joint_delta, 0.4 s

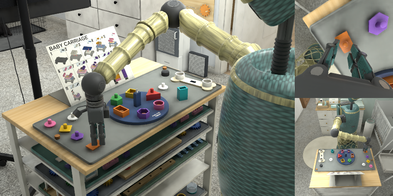R joints 108 28 67 110 101 70 48, 667 29 48, 0 0 -100, 48 -88 0, 36. Torso joints 543. Base. Camera -17 1060 871, 37 -80 -47, -91 -41 -2

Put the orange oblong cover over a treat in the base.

R496498496500494494503500 B500500500
